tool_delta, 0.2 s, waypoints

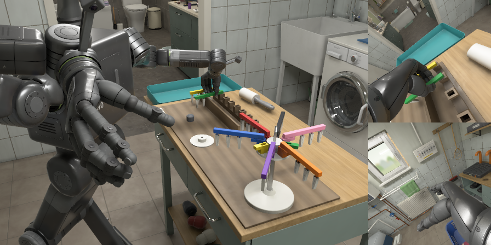R -50 217 368, 84 42 -34, -34 -8 -94, 96, tips 15 -12 123, 21 106 124, 4 106 125, -13 107 122, -28 104 102. L 128 652 1515, 9 100 2, 30 0 -95, 8, tips 16 -34 125, 21 -58 125, 4 -56 125, -13 -54 122, -28 -53 110. Base. Camera 724, -1 47 88, 100 3 0

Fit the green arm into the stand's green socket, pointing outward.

R500500500500500500500 L502500487500500500492t500488496i500506498m500504498r500502500l500500500 B500500500
